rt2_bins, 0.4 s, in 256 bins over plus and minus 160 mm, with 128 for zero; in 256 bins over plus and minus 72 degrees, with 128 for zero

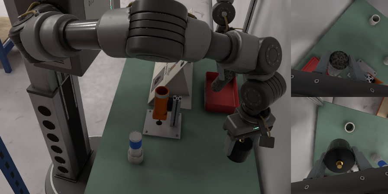R 632 -268 1072, 0 0 -100, -81 -58 0, 59. L 575 36 1068, 31 -34 -89, -80 -60 -5, 41. Base. Camera 514 -793 1704, -19 69 -70, 96 29 2

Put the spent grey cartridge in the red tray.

0 128 128 128 128 128 128 141 133 189 79 146 143 118 182 128 128 128
